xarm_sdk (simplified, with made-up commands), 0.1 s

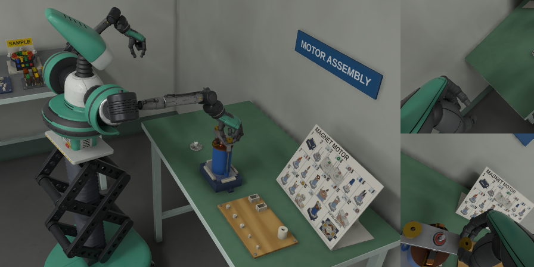R 374 -523 236, -1 1 -100, 86 -51 -1, 17, tips 16 31 123, 24 62 125, 6 64 126, -10 40 60, -21 40 55. L 411 184 338, -1 0 -100, -91 42 1, 8, tips 15 -31 124, 15 -63 126, 7 -44 74, -10 -40 66, -22 -39 59. Base. Camera -631 -1512 1161, 55 64 -54, 77 -64 3
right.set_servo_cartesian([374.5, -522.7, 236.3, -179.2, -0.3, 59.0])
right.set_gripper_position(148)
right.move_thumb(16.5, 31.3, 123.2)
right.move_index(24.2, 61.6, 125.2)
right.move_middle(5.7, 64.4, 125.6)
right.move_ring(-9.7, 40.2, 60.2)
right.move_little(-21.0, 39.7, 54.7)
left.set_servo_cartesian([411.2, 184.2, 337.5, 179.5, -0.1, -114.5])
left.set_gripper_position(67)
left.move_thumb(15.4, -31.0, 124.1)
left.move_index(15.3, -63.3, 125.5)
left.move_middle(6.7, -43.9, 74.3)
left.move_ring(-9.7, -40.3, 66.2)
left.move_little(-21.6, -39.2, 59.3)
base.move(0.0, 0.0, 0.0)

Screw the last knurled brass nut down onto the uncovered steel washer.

right.set_servo_cartesian([371.6, -524.6, 233.9, -179.2, 0.3, 34.0])
right.set_gripper_position(17)
right.move_thumb(16.3, 42.0, 119.8)
right.move_index(22.2, 53.1, 122.9)
right.move_middle(5.4, 53.1, 121.4)
right.move_ring(-9.8, 40.7, 57.6)
right.move_little(-20.7, 39.6, 53.8)
left.set_servo_cartesian([410.3, 183.1, 338.3, 179.5, -0.1, -114.5])
left.set_gripper_position(65)
left.move_thumb(15.4, -31.3, 124.2)
left.move_index(14.8, -62.4, 125.0)
left.move_ring(-9.6, -40.3, 66.1)
left.move_little(-21.2, -38.9, 58.7)
base.move(-0.1, 0.0, 0.0)
